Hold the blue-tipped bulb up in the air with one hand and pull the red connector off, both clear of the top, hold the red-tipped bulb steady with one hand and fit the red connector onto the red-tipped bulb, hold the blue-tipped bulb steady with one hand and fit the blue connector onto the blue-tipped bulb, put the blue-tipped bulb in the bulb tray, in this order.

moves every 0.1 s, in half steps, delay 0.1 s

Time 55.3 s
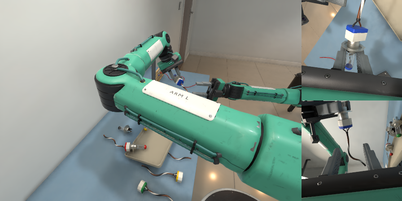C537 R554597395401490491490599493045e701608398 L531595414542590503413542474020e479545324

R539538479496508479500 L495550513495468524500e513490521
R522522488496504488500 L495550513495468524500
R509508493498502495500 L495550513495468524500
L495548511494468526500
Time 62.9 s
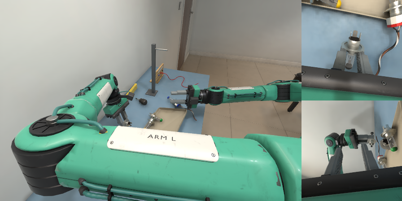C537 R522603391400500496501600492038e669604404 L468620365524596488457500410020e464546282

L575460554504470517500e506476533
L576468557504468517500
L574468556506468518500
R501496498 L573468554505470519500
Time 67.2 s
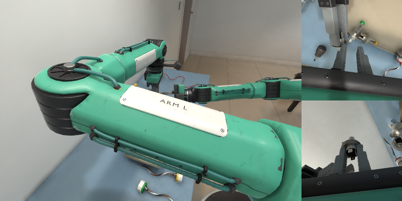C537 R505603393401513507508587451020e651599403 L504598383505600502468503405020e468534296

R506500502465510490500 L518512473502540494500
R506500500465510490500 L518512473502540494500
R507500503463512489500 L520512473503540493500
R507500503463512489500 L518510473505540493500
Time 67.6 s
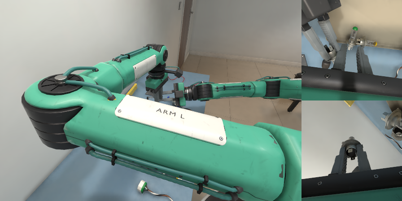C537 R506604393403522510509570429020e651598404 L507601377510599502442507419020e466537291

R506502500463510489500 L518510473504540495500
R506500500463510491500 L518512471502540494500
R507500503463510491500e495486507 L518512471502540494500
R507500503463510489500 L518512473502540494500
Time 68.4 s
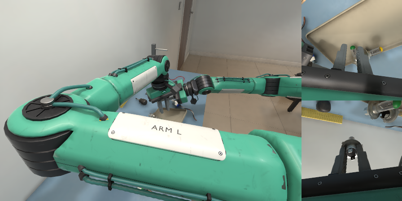C537 R508605394409541507503522403020e649595405 L513606366519598498408517465020e465541284

R506502500465510490500 L516512472502538494500
R506500500465510490500 L518512473502540494500
R506500500463510489500 L518512471502540494500
R509500499463510489500 L518510471502540494500
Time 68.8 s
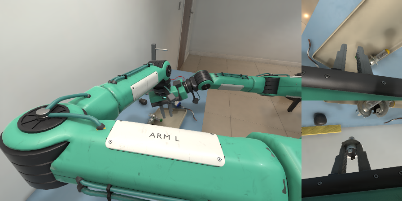C537 R509606395413549501496496400020e648595405 L517609360522597495403521493020e464543281

R509498499463510489500e494494498 L517510470503540493500
R507500499463510489500e494494498 L517510470503540493500
R506498500465510490500 L517512470502540494500
R507500499473508493500 L516512472504540495500
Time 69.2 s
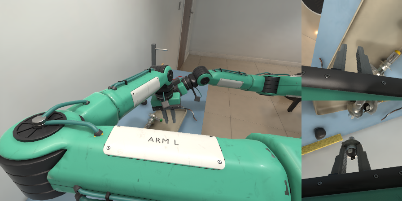C537 R510606395417555494488471405020e647595404 L520612354524596490406526521020e464545279

R505498498483506495500 L515510474504538495500
R503498499492502499500 L514508477502530496500
R503496499 L511504483501520498500
L507500492501510498500
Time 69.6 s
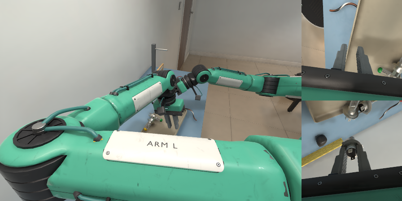C537 R510606395418556491485463408020e646595404 L522614349525596486414528542020e464546278

R503498499500500500500 L503498497
R503498499
hold
hold
hold
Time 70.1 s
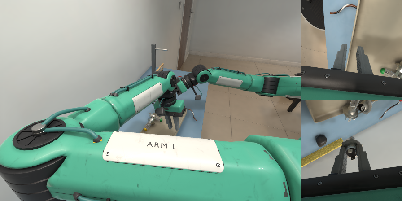C537 R510606395418556491485463408020e646595404 L522614349525596486415529543020e464547277

L507510499500500500497
L510524496
L513536495e498508510
L513538495e500506511
L511530494
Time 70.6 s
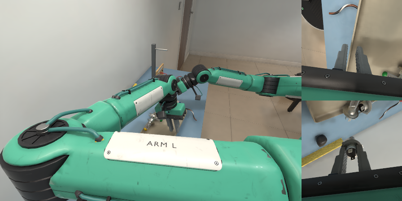C537 R510606395418556491485463408020e646595404 L524619349525596486415529543017e464548279

L509518495
L505508498
hold
hold
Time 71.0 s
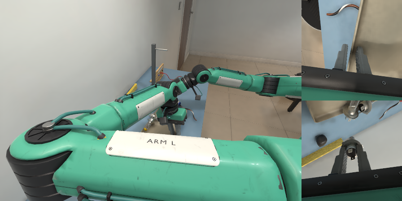C537 R510606395418556491485463408020e646595404 L525623348525596486415529543017e464549279

L503498499502500501483
hold
hold
hold
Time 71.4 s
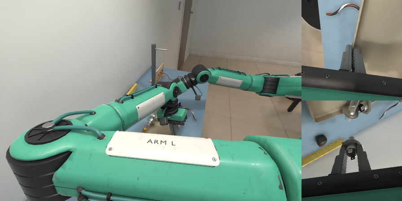C537 R510606395418556491485463408020e646595404 L525623348525596487415528544002e464549279

hold
hold
R503498497494500500500 L500494500499500497500
R502498496486502497500 L500490500
R500498496479502494500 L494492500498498499500
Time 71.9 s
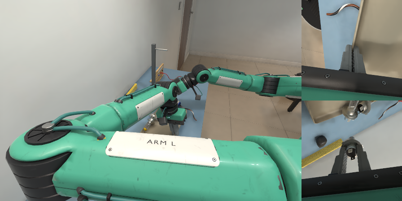C537 R510606394418557489484459410020e646595404 L525623348527595486415530543002e464549279

R500496496471502492500 L487496499500496500500
R500496496464502492500 L480498496500494500500
R500498494464504492500 L474496496499494502500
R500496494465504490500 L467496495499492502500
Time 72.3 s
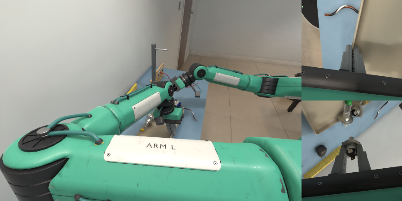C537 R510606394421557477479441422020e643596402 L520623348528595486414531540002e464549276

R500496494465504490500 L462496497499490502500
R500496494464502492500 L457496495501488503500
R500498494464502492500 L452496496501488503500
R500496494463504491500 L450496497501486503500
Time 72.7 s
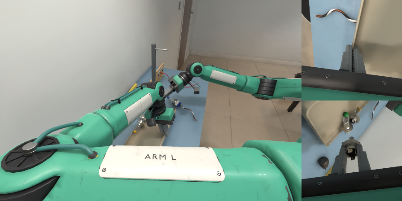C537 R509606393425555464473424441020e640597400 L511622347529595489411531533002e463549269

R500494494463504489500 L447496498501486503500
R502494496465504490500e484500491 L445500497500486504500
R500494494464502492500 L448502496501488507500
R500494496464502492500 L452508496503488510500
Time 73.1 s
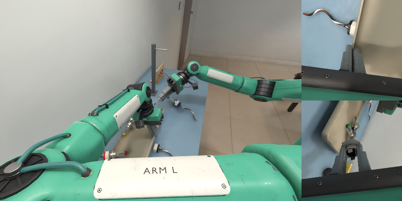C537 R509605392427549452466413463020e638598398 L500623346528596492408529525002e464549263

R500496494464504492500 L454510496504488512500
R500494496464504492500 L457516495504488517500
R500494494464502492500 L463518496503490519500
R500492496465502490500 L469520496503490519500
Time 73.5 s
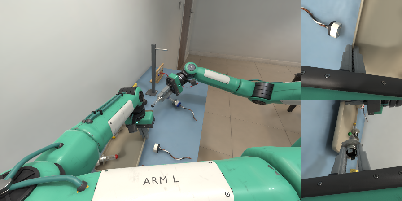C537 R508604391429539442460409487020e634600395 L490627346519598496403520517002e464550260

R499494497465504490500 L475520498503492519500e498496504
R499492497464504492500 L481520499503494519500
R500494496466504493500 L486518498503496519500
R502494496473502493500 L493518497502498516500
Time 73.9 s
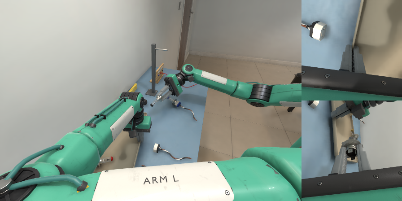C537 R507603390430528435454412511020e632602392 L485632346507600499401508513002e464550260

R502494496483500495500 L501514498503500514500
L504508500502500512500
R503496499498502499500 L504504500501500509500
hold
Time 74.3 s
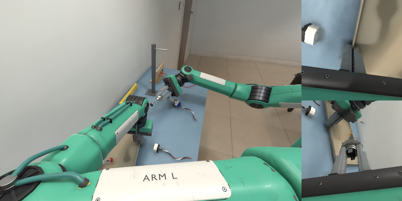C537 R507603390430525433452414519020e631603391 L485635345500600500401500513002e464550261

hold
hold
R503498499
hold
L501496498
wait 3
L500496500500500500518
hold
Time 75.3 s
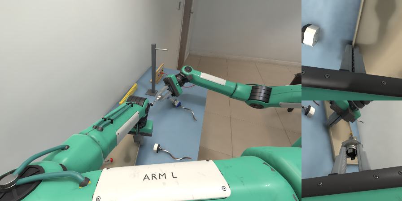C537 R507603390430525433452415519020e631603391 L485635345500600499401500513002e464550261

hold
hold
L503488497502500501516
L503468497
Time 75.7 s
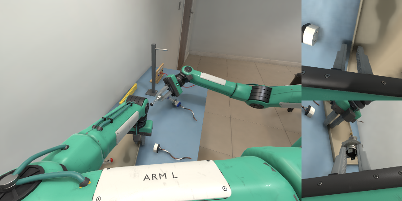C537 R507603390430525433452415519020e631603391 L485635345500600500401500513031e464550260

L507442509502506501500
L514418529503514499500
L524410551508524497500
L530420564511532494500
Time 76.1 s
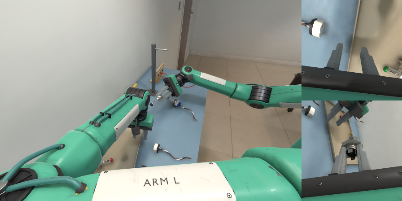C537 R507603390430525433452415519020e631603391 L487622349501600502402500519036e464547262

Re497498497 L533432572513538495500e498478551
Re497492503 L532436574513538495500
L534434575514538493500
L535436573514538493500
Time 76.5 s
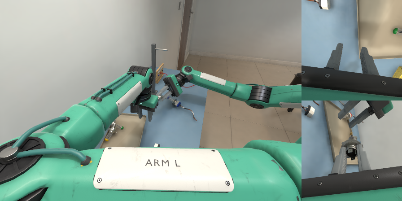C537 R507603390430525433452415519020e631602391 L493608365507599510411502545036e463543272

L535436573513538495500
L535434573513538495500
L531452560511530494500
L523484540508520497500
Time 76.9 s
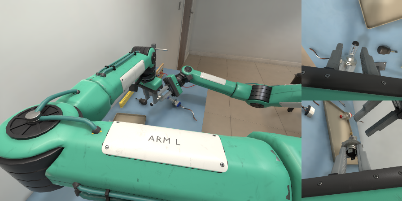C537 R507603390430525433452415519020e631602391 L500595380515598516426501567036e465540284

L515504521
L508506507503504499500
hold
hold
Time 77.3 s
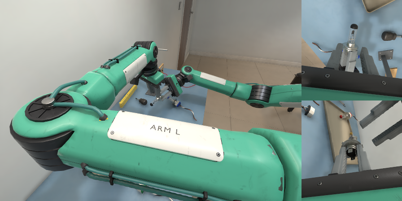C537 R507603390430525433452415519020e631602391 L502595384518597517431500572036e465541286

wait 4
L503498497
hold
hold
hold
L506512502499500502500
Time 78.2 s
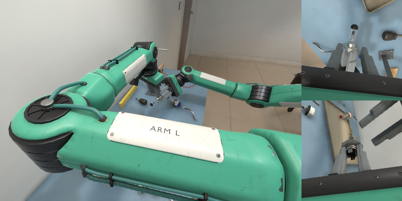C537 R507603390430525433452415519020e631602391 L502595384518597518431500572036e465541286

L509526504
L512542507e503508519
L511548509
L510540506
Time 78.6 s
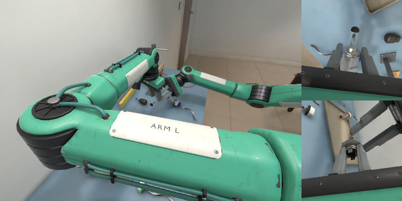C537 R507603390430525433452415519020e631602392 L503603386518597517431500572036e465543289

L509526504
hold
hold
L503498499
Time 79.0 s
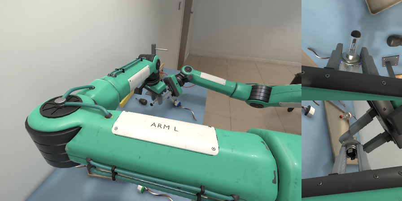C537 R507603390430525433452415519020e631602392 L504607386518597517431500572036e465544290

L503498499500500500464
hold
hold
L503498499
hold
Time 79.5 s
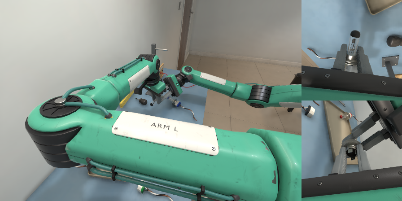C537 R507603390430525433452415519020e631602392 L504607386518597517431500572020e465544290

hold
R503498499500500500516
hold
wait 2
R509494504 L495500491
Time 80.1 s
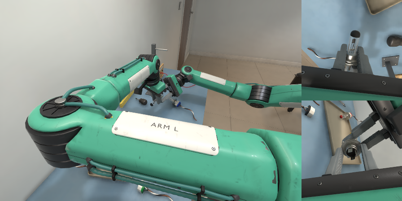C537 R507603390430525433452415519036e631602392 L504607386518597517431500572020e465545290

R518492514 L482504480499498502500
R532480528 L472506469500490500500
R546462540 L471506466500476500500
R548456541 L471504466502464501500
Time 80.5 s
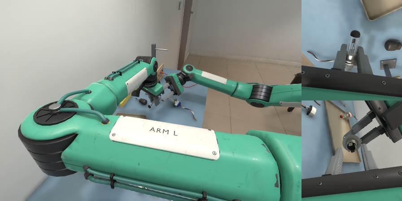C537 R511601394430525433451415519036e635601395 L500609382517597518427500569020e464546283

R537464530 L474504470502460501500
R522478515 L474504470500460500500e497500464
R510488506 L471504471500460500500e498496467
L473504472500460500500
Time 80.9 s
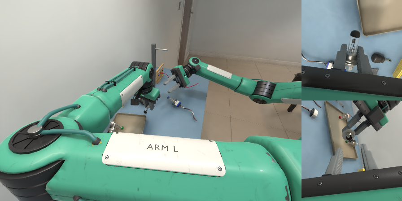C537 R518594400430525433451415519036e639600397 L494610376511597522411499545020e463545274

R503498499 L474504470500460500500
L474504470500460500500
L474504470500460500500
L474504470500462500500
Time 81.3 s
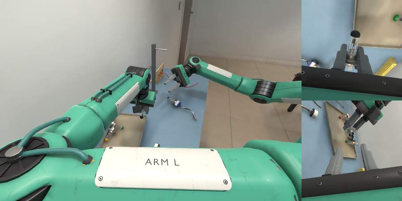C537 R518594400430525433451415519036e639600397 L487611370504597525401499517020e463546266

L474504470500462500500
L474502468500460500500
L474502468500460500500
L474502470501460503500
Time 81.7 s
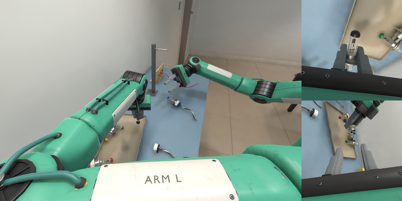C537 R518594400430525433451415519036e639600397 L481612363497597525401500489020e464547259

L474504470501460503500
L474504468500460500500
L474504468500460500500
L474504468500460500500
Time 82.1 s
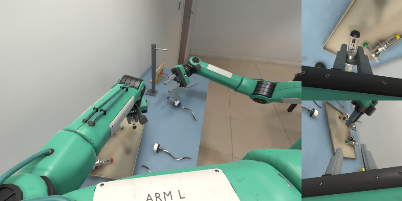C537 R518594400430525433451415519036e639600397 L475614357489597523408499460020e465548253

L474504468500462500500
L472504467500462500500
L474504468502460501500
L474504468502460501500
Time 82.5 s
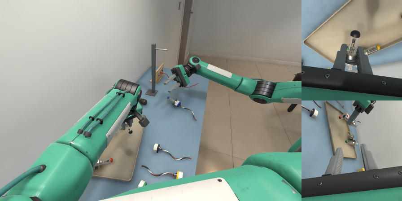C537 R518594400430525433451415519036e639600397 L469615350483597519423499436020e466549248

L474502468500460500500
L474502468500460500500
L475504466500460500500
L475504466500460500500
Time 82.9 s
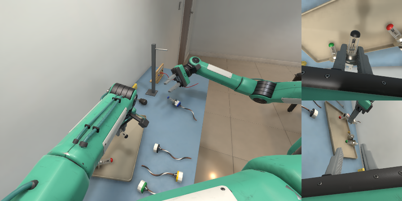C537 R518594400430525433451415519036e639600397 L464616343478597514445500416020e467549244

L474502468500462500500
L476512469500462500500
L480528470499464502500
L486548477499474502500
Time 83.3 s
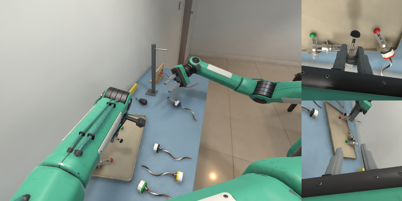C537 R518594400430525433452415519036e639600397 L458619337475597507471500404020e467549242

L492566488e494502515
L500564496
L502544501502500501500
L503522499502498501516
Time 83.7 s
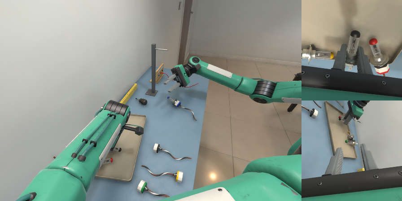C537 R518594400430525433452415519036e639599397 L456632335474597505479499402020e467550244

hold
L504498500500500500500
hold
hold
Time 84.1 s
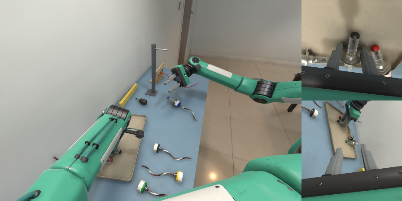C537 R518594400430525433452415519036e639599397 L456634335474596505479500402036e467550245

hold
L508478497
L512454496500502500500
L514428497499506502500
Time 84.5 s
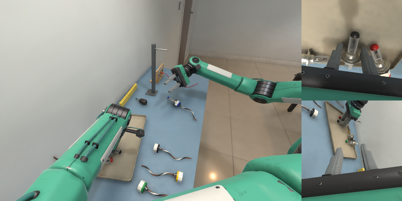C537 R518594400430525433451415519036e639599397 L457629335474596505479500402036e467550243

L515416500499512502495
L508438507498522506500
L499472513495534507500
L494494515494538508500
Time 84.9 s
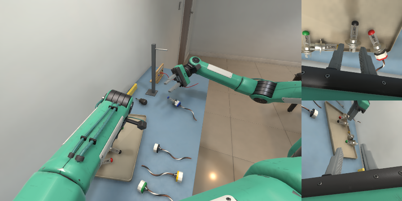C537 R518594400430525433452415519036e639599397 L459618336472596508464497407031e468549241

L492496514494538508500
L495496513494540508500
L497496514497540507500
L497496514497540507500
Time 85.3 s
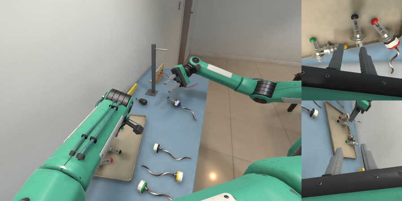C537 R518594400430525433452415519036e639599397 L457617339470595513439491421031e468549241

L495496513496538509500
L497498514494538508500
L496498516494538508500
L496496516497540507500
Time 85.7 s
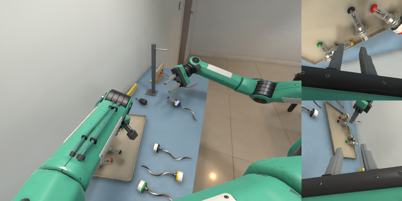C537 R518594400430525433451415519036e639599397 L455617342469593518420485442031e468549242

L497496514497540507500
L497496514496538509500
L497496514494538508500
L497496514494540508500
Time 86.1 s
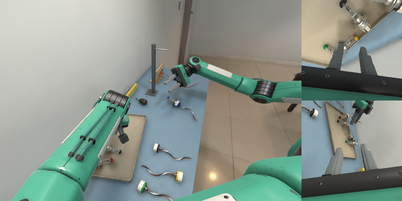C537 R518594400430525433451415519036e639599397 L454617345470592524408479467031e468549242

L497496514497540507500
L497496514497538507500
L498496514496538509500
L498496514496540509500
